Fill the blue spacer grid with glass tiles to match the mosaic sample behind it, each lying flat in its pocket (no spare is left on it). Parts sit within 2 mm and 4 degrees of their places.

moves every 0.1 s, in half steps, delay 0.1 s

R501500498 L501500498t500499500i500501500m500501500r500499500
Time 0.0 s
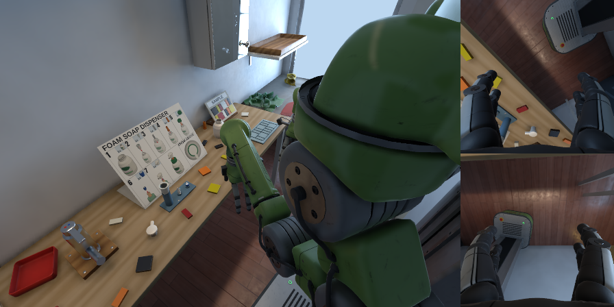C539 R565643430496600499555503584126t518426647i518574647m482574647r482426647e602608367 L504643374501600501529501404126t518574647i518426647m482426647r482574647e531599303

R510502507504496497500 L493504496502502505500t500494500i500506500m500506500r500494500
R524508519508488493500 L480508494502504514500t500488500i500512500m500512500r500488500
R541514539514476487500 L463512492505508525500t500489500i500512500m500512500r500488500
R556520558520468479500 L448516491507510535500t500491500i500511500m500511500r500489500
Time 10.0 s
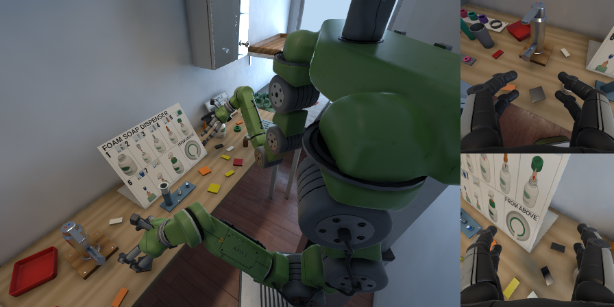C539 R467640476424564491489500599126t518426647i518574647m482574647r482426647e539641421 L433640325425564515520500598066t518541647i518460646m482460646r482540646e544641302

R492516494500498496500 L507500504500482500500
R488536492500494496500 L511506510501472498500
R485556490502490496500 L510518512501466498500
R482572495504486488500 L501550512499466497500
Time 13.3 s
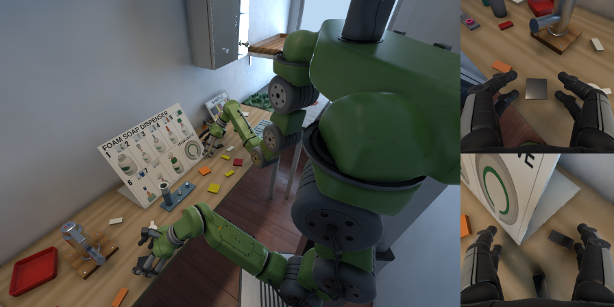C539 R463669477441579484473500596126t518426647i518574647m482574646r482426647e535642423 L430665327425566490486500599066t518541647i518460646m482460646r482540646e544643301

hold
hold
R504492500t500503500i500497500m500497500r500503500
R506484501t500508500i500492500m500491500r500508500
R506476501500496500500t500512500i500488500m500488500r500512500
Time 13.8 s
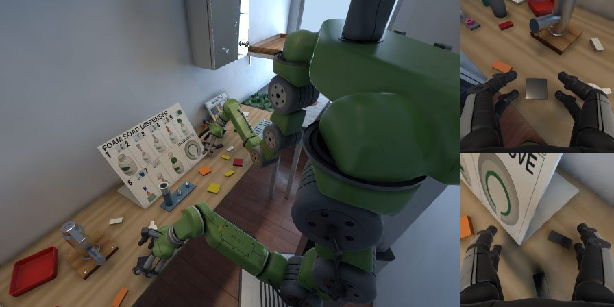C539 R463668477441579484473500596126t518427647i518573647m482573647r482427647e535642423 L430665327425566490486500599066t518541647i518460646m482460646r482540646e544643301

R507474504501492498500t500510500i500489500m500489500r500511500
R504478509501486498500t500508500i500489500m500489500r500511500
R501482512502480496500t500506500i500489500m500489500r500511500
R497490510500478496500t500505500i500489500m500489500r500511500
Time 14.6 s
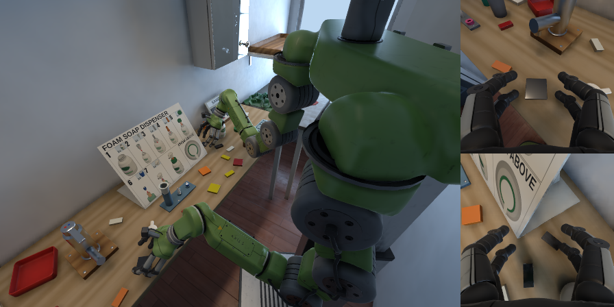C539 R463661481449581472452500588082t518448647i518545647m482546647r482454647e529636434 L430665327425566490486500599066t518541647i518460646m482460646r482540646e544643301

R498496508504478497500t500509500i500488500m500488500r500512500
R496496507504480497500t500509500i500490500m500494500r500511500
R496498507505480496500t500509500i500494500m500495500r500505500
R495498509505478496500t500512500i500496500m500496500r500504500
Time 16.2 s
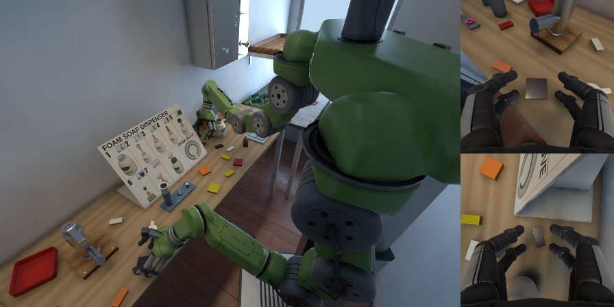C539 R460661489481588457409501541041t518472647i518528647m482528646r482472647e514616452 L430664327425566490486500599066t518541647i518460646m482460646r482540646e544644301

R497508505505480498500e484482510 Le499502502
R497512501505484498500
R498518495503488499500
R499516493
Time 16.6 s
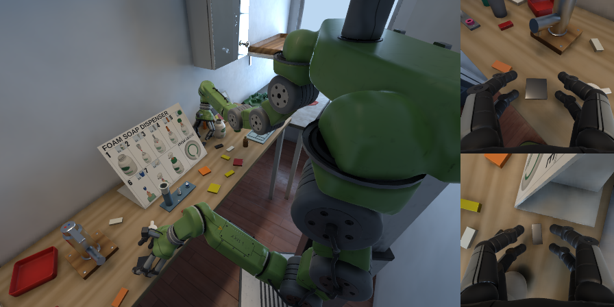C539 R459664490488590457404500528041t518472647i518528647m482528646r482472647e511613453 L430665327425566490486500599066t518541647i518460646m482460646r482540646e544644301

R501512494
hold
R502500496
hold
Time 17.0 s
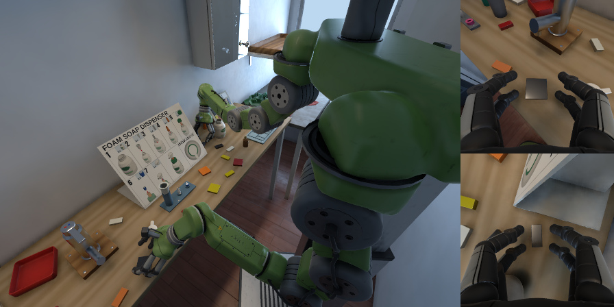C539 R459667489489590457403500525041t518472647i518528647m482528646r482472647e510614453 L430665327425566490486500599066t518541647i518460646m482460646r482540646e544644301

hold
R501506494500498500500
R501514489
R501516489502498501500
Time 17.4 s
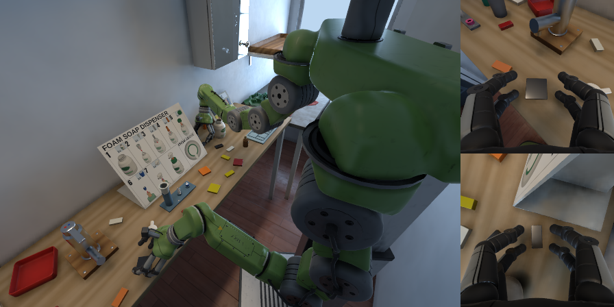C539 R459668489490590457403501524041t518472647i518528647m482528646r482472647e510614453 L430664327425566490486500599066t518541647i518460646m482460646r482540646e544644301

R504516493
R503514495
R502508496
R502506496
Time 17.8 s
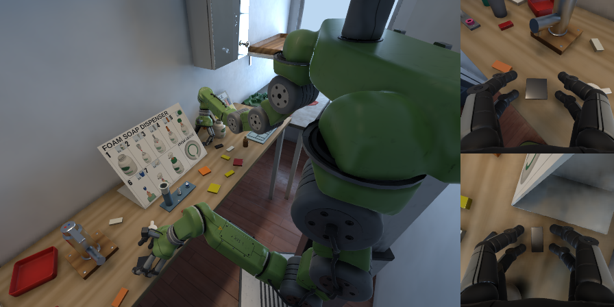C539 R459671488490590458403500524041t518472647i518528647m482528646r482471646e510617452 L430664327425566490486500599066t518541647i518460646m482460646r482540646e544644301

hold
hold
L495510497
L491520495
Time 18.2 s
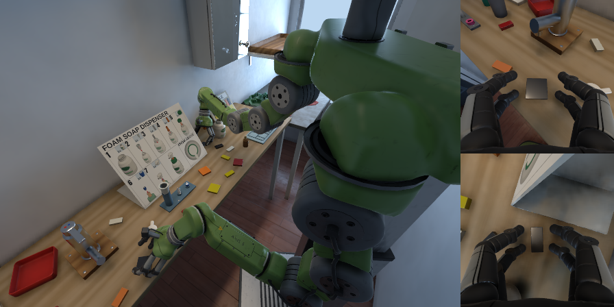C539 R459671488490590458403500524041t518472647i518528647m482528646r482471646e510616452 L430665327425566490486500599066t518541647i518460646m482460646r482540646e544644301

Rm500501501 L493526496500498500500
L496526498
L500518500
L501510498
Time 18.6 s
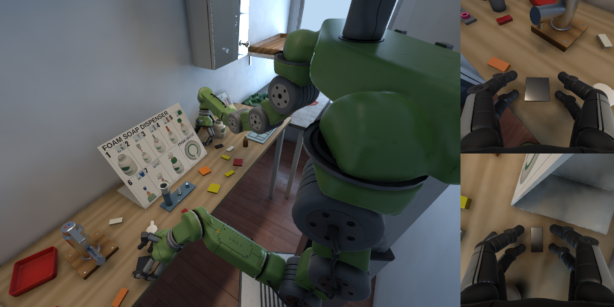C539 R458671488490590458403500524041t518472647i518528647m482528646r482471646e510616452 L429670326426566489485500599066t518541647i518460646m482460646r482540646e544644301

Rm500502501r500501501 L501506498
L501506498
Lr500501501
Lm500499501
Rt500503500i500497500m500498500r500503500 Lt500497500i500503501m500503501r500497501
Rt500508500i500492500m500491500r500509500 Lt500492500i500509500m500509500r500492500
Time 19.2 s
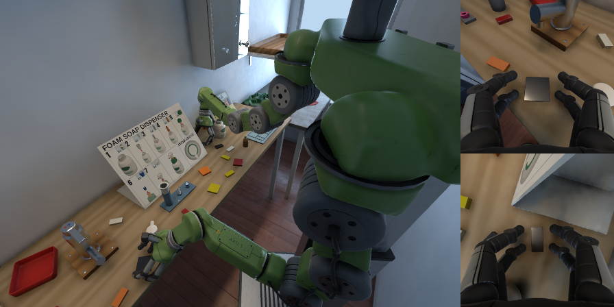C539 R459671488490590458403500524040t518472647i518528647m482528647r482472647e510616452 L429670326425565489486500599065t518541647i518460646m482459646r482540646e544644301

Rt500512500i500488500m500488500r500512500 Lt500488500i500512500m500512500r500488500
Rt500511500i500488500m500487500r500513500 Lt500488500i500512500m500512500r500488500
R502506496t500505500i500495500m500494500r500506500 Lt500488500i500511500m500512500r500488500
Rt500503500i500496500m500495500r500506500 Lt500494500i500505500m500511500r500489500
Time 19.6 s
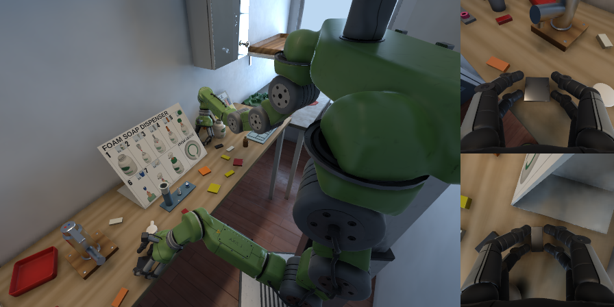C539 R459671488490590458403500524016t518484647i518517647m482518647r482481647e510616452 L429670326425565489485500599040t518528647i518472647m482468647r482532647e544644301

Ri500497499m500496499r500504499 Lt500498500m500501500r500499500
Rt500505498i500492497m500491497r500509497 Lt500498499i500504499m500506498r500494498
Rt500508497i500488495m500487495r500514495 L501508498t500494498i500509497m500511497r500489497
Rt500507497m500486495r500514495 Lt500492497i500512496m500515496r500485496
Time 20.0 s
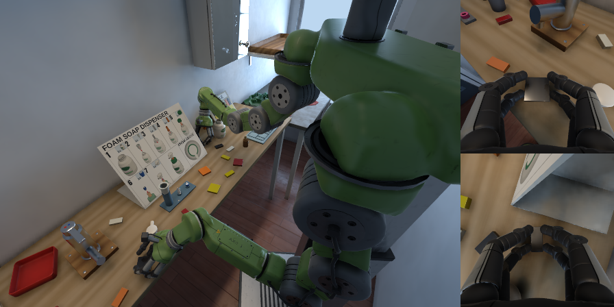C539 R458671488489590458403500524007t518488646i518511645m482516646r482482646e510616452 L429670326425565489485500599029t518523646i518477646m482470647r482530647e544644301

Rm500487495
Rt500494503i500508504m500498501r500504501
Li500501500
Rt500495502m500497500r500505500
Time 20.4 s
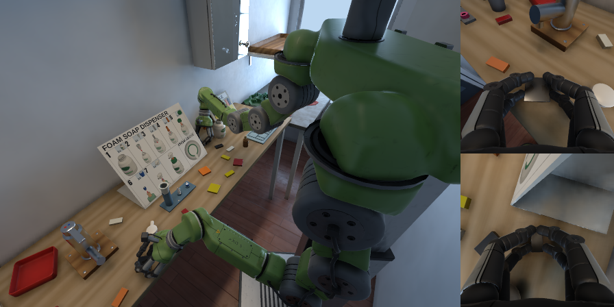C539 R458671488489590458403500524003t518489646i518509645m482516647r482483647e510617452 L429670326425565489485500599012t518516644i518487643m482471646r482529646e544644301

Rr500505500
Rm500495499r500506499
hold
Rm500494499r500507499
Rm500493499
Rr500508499
Rm500492498r500508498
Rr500509498
Rm500491497r500509497
Rr500510497
Rm500490497
Rr500511497
Rm500489496r500511496
Rr500512496
Rm500488496
Rm500488496r500513496
hold
Rm500487495r500514495
Rm500486495
hold
Rr500515495
Rm500485494
Rr500516494
Rm500484494
hold
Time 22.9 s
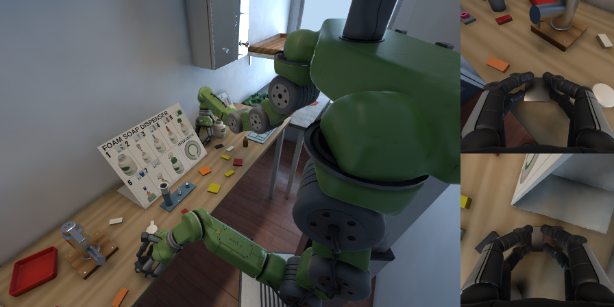C539 R459671488490590458403500524011t518486647i518513647m482516647r482484647e510616452 L429670326425565489485500599013t518516644i518487643m482471646r482529646e544644301

Rr500517494
Rm500483494
Rm500483493r500518493
Rm500482493
hold
Rr500519493
Rm500481493
Rm500481492
Rm500480492r500520492
hold
Rr500521492
Rm500479492
Rm500479491
Rr500522491
Rm500478491
hold
Rr500523491
Rm500477491
Rm500477490r500523490
Rr500524490
Rm500476490
hold
Rr500525490
Rm500475489r500525489
R502504496497500501500t500502500i500498500m500486495r500514495
R501490498495504502500t500504499i500495498m500490497r500510497
R498474499493510501500t500507497i500490496m500487495r500513495
R493462505488520505500t500508496i500488494m500484493r500516493
R491458509483530507500i500491496
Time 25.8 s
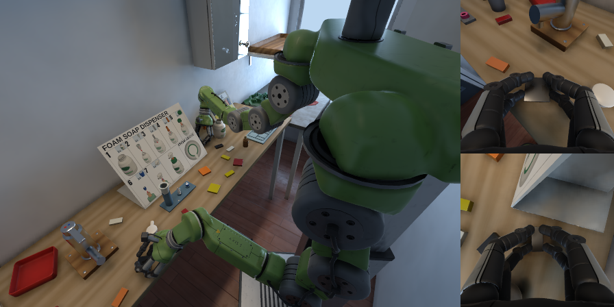C539 R458669488488589456404500527003t518490645i518509645m482517647r482483647e510615453 L428670327425565489485500599013t518516644i518487643m482471646r482529646e544644301

R491460513477540510500m500484494r500516494
R490460515472544515500t500497502i500503502m500493498r500507498
R491458518472546519500
R495454522474546520500t500498501
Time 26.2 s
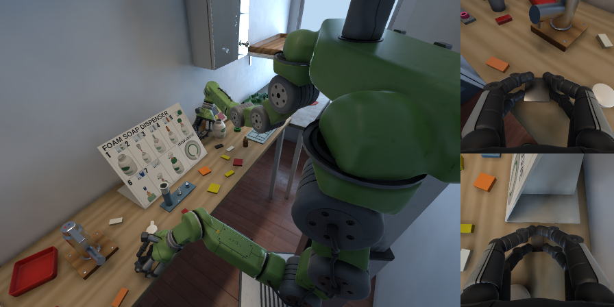C539 R455660491468579448415500553000t518492644i518505644m482517647r482483647e514612457 L428670327425565489485500599013t518516644i518487643m482471646r482529646e544644301

R508442529475544523500t500502499i500497499m500488496r500512496
R524430537478542525500t500506497i500492496m500484493r500516493
R549428545483538520500
R573430551491532513500t500504498r500516494
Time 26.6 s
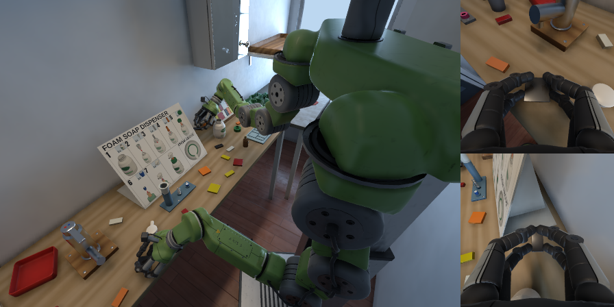C539 R455647498439562451437500578000t518492645i518505644m482517647r482483647e524613457 L428670327425565489485500599013t518516644i518487643m482471646r482529646e544644301

R592444554497528505500t500497501i500503501m500493498r500507498
R601464552501528498500
R609484551503532495500t500498501
R609498549502534492500t500502499i500497499m500488496r500512496
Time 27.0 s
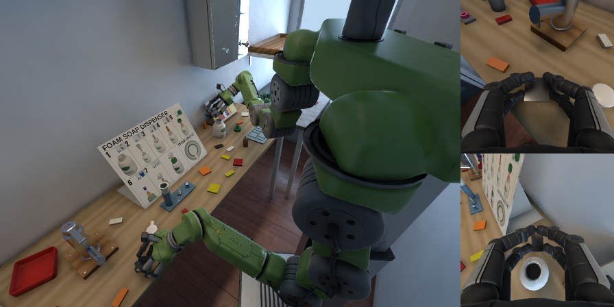C539 R474635510425557465457500591000t518490645i518506644m482517647r482483647e536613458 L429670327425565489485500599013t518516644i518487643m482471646r482529646e544644301

R610512548503538490500t500506498i500492497m500483494r500516494
R609520547504542488500i500493497
R608528544503544486500
R607534541501546485500t500498501i500503502m500493498r500507498
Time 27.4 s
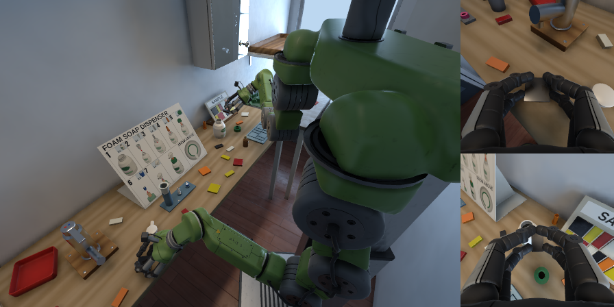C539 R498637522423562489485500599000t518492645i518505644m482516647r482483647e547616454 L429670327425565489485500599013t518516644i518487643m482471646r482529646e544644301

R605538541499548484500i500503502
R603540540497546480500i500503501
R603542535495544475500t500502499i500497498m500488495r500512495e522516491
R604542533494544472500t500505498i500493496m500484494r500516494e519514498 Le501500498
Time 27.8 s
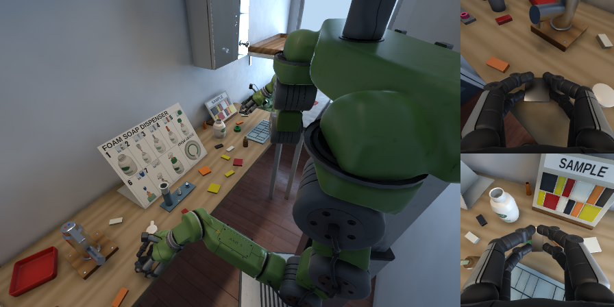C539 R521645532431571513520501598001t518491645i518507645m482517648r482483647e554620450 L429670326425565489485500599013t518516644i518487643m482471646r482529646e544644301

R606542530488540467500e515502510
R603538526483534462500t500504498m500484494r500516494
R586536517483524464500t500497500i500503501m500493497r500507497
R563528512485516468500t500497501r500507498
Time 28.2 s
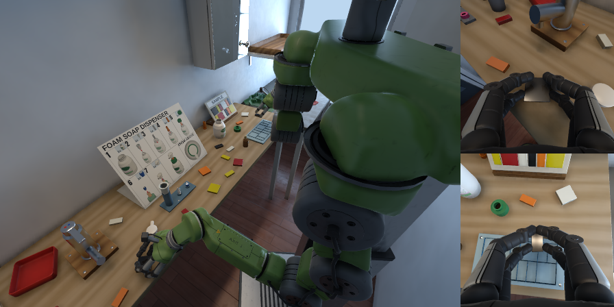C539 R545655539455587523548501588000t518492645i518505643m482516647r482484647e558620452 L429670326425565489485500599013t518516644i518487643m482471646r482529646e544645301

R539526507488508476500
R517524502492504485500t500502499i500497499m500488496r500512496
R504516500t500506498i500492497m500484494r500517494
R500504500499500497500t500506498
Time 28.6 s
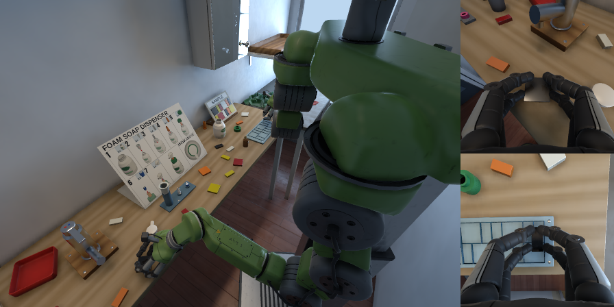C539 R555661541473595517555500584001t518490645i518507644m482517647r482483647e558617456 L429670326425565489485500599013t518516644i518487643m482471646r482529646e544645301

R499498497m500484494r500516494
Rt500498501i500503502m500493498r500507498
hold
R499500497502500501500i500503501
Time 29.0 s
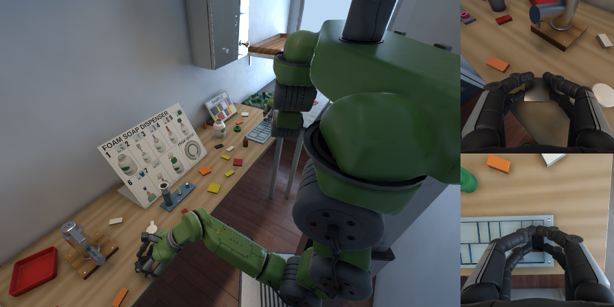C539 R556662541474595517555500584000t518492645i518505644m482517647r482484647e558617456 L429670326425565489485500599013t518516644i518487643m482471646r482529646e544645301

R501506498508500511500t500501499i500499499m500490496r500510496
R502514501513500518500t500504498i500493496m500485494r500515494
R498518504t500505498m500484494r500516494
R493520505503500504500t500504498i500494497m500484494r500516494
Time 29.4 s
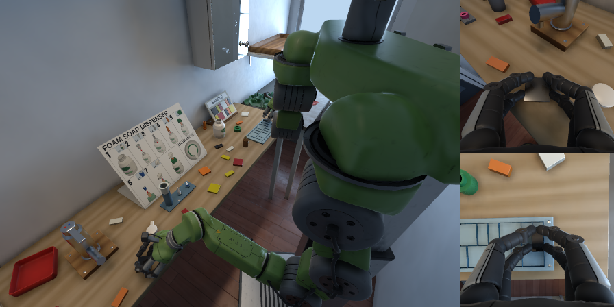C539 R555664542467592522555500584000t518492645i518506644m482517647r482484647e559620454 L429670326425565489485500599013t518516644i518487643m482471646r482529646e544645301

R491518504t500498501i500503502m500493498r500507498
R495514502
R498508499t500498501i500503501
R499508497t500501499i500499499m500490496r500510496
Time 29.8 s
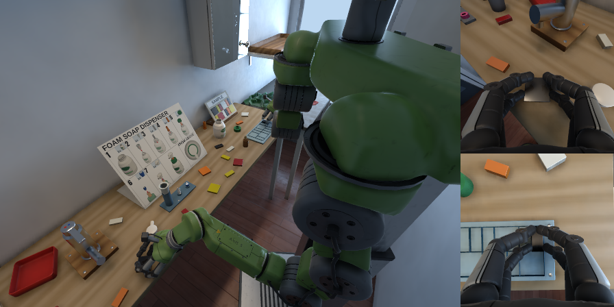C539 R554668543466591522555500584000t518491645i518507645m482517647r482483648e559621454 L429670327425565489485500599013t518516644i518487643m482471646r482529646e544645301

Rt500504498i500493497m500485494r500515494
Rt500505498i500492497m500483494r500516494
Ri500494497m500484494r500516494
Rt500501500i500500499m500489496r500510496
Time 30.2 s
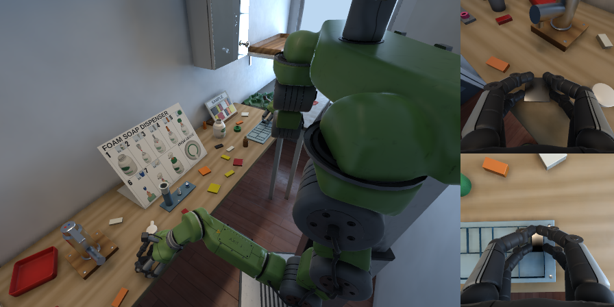C539 R554668543466591523555500584000t518492645i518505644m482517647r482484647e559621454 L429670326425565489485500599013t518516644i518487643m482471646r482529646e544645301

Rt500497501i500504501m500493498r500507498
Rt500494501i500507502m500496498r500503498
Rt500489501i500512502m500502499r500498499
Rt500488501i500514502m500505499r500495499
Rm500505500r500495500
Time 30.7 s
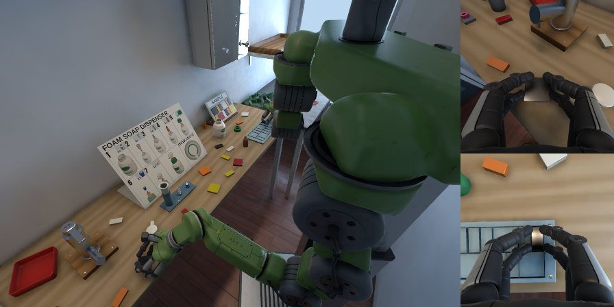C539 R554669543466591523555500584014t518484646i518514646m482518646r482482647e559621454 L429670326425565489485500599013t518516644i518487643m482471646r482529646e544645301

Rm500504500r500496500
Rr500497500
hold
Ri500501500
hold
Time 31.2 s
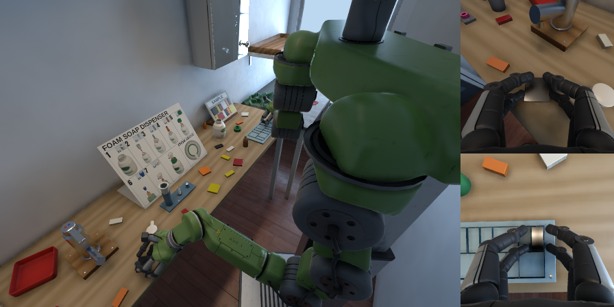C539 R554669543466591523555500584029t518478646i518522647m482523646r482477646e559621454 L429670326425565489485500599013t518516644i518487643m482471646r482529646e544645301

hold
Rr500501500
hold
R498498499
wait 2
R497498496t500499500i500501500m500501500r500499500 L502504496
R487486495502496501500t500494500i500506500m500506500r500494500 L504488497
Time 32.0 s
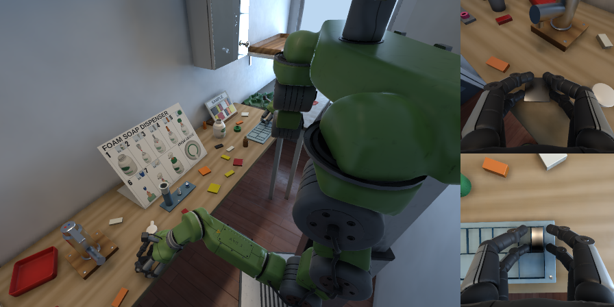C539 R554669543466591523555500584029t518477646i518523647m482523646r482478646e559621454 L429670326425565489485500599013t518516644i518487643m482471646r482529646e544645301

R473472495501490503500 L504468497
R454460494503484504500 L501440498
R433452490504480506500 L501422498
R412448479503476508500 L501402498
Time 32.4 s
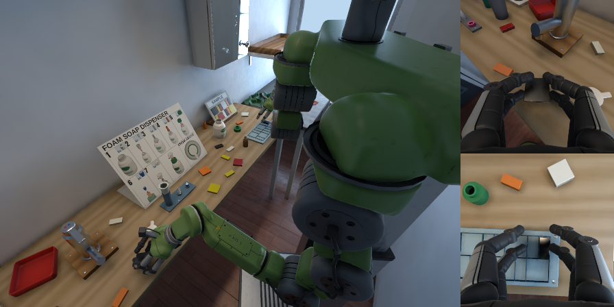C539 R545662542462590521547499588040t518472646i518528647m482528646r482472646e557620454 L429661326425566489485500599013t518516644i518487643m482471646r482529646e543644301

R400444471503474511500 L501388498
R397446460505474512500 L497382496
R398448450504474513500e471506483 L494380495500502500500
R400452440502476514500 L487382491
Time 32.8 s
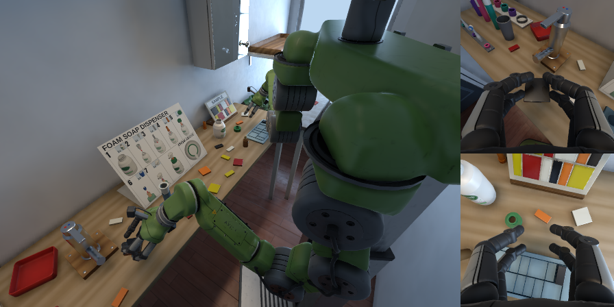C539 R524650535452586516530499595041t518472646i518528647m482529646r482472646e551619452 L429637326425565489486500599013t518516644i518487643m482471646r482529646e534641305

R404456433502476514500 L480386487500504500500
R408460426501476516500 L462396478500508500500
R411464419501476516500 L442406468500512500500
R414468413499476515500 L423430458501514503500e408458495
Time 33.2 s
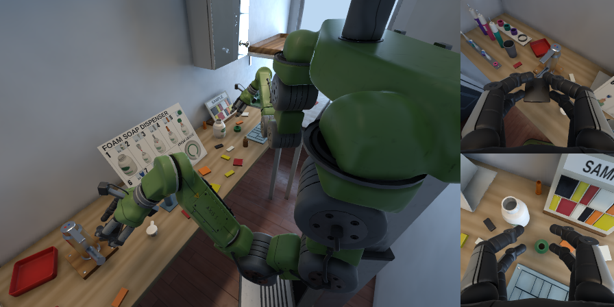C539 R502641521442581509513499599041t518472646i518528647m482529646r482472646e545620445 L422613323425566493491500600013t518516644i518487643m482471646r482529646e518633311

R418470406499474515500 L410456452501516503500e415468481
R424472403499474515500 L415478456501516503500
R429476398498474513500 L429492463501514503500
R435480395496474512500 L453502474501510503500
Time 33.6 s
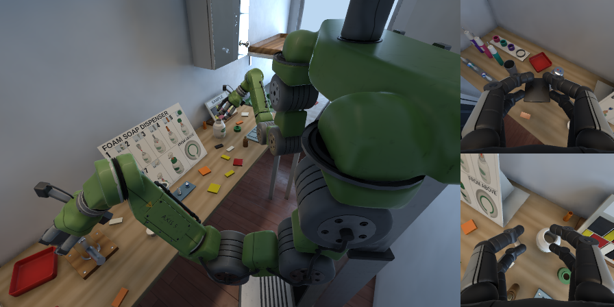C539 R484634500434575497495499600041t518472646i518528647m482529646r482472646e541622436 L403604314424565502502500600013t518516644i518487643m482471646r482529646e500624308

R440482393496474512500e492512455 L472506484
R444486390496474512500e494514454 L488506494499502502500
R445488388497472510500e494512454
R448490386495472509500e497508458
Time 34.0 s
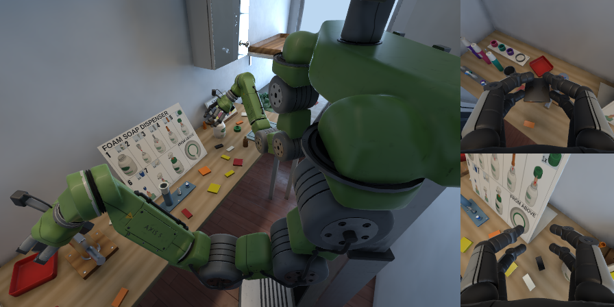C539 R470631477430570484476499597041t518472646i518528647m482529646r482472646e538624425 L397605311424565504506500600013t518516644i518487643m482471646r482529646e495623305

R453494381495472509500e499508459
R456494381496470507500e500508460
R458496380495470504500e500508464
R463500380495470504500e501508467
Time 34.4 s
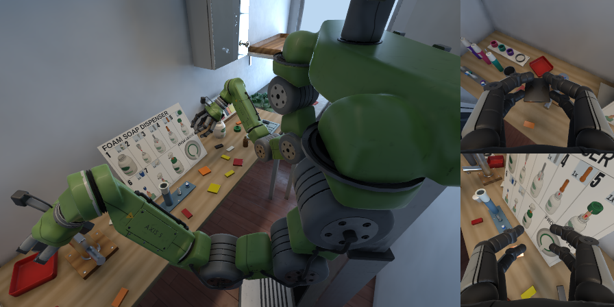C539 R460629451432566468456499590041t518472646i518528647m482529646r482472646e538626416 L397605312424564504506500600013t518516644i518487643m482471646r482529646e496623305

R466502377495470504500e501512471 Le498498499
R469502376496470503500
R471504377497470501500
R474508376497470501500
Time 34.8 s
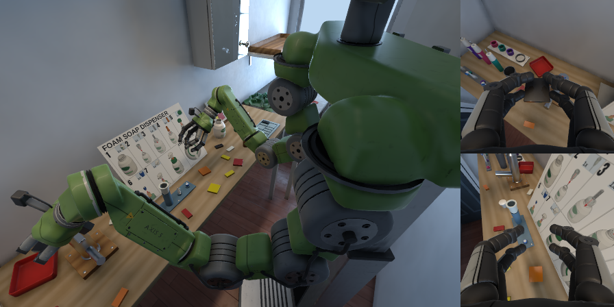C539 R452629424440564452438500578041t518472646i518528647m482529646r482472646e539628409 L397605312424564504506500600013t518516644i518487643m482471646r482529646e496623305

R475510377496470503500
R476510375499470502500
R478512376499470502500
R478516376497472501500
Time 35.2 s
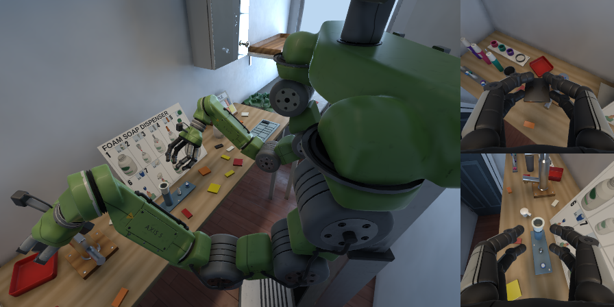C539 R447631397452564440422500563041t518472646i518528647m482529646r482472646e538629406 L397605312424564504506500600013t518516644i518487643m482471646r482529646e496623305

R479518375497474501500
R481522375500474500500
R480524377500474500500
R477528378499478502500
